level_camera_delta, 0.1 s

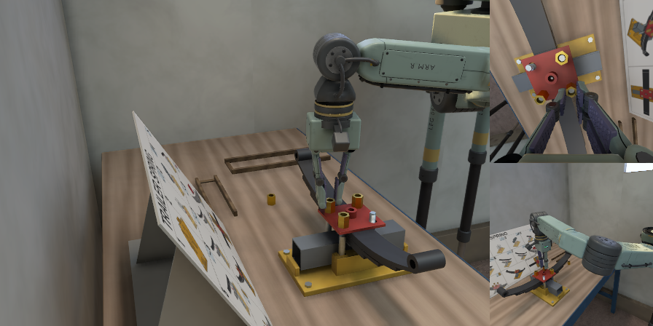R 140 382 753, -1 100 -1, -100 -1 0, 17. Base. Camera 515, -1 39 92, 100 3 0

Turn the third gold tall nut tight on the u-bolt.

R503500500500544500493 B500500500
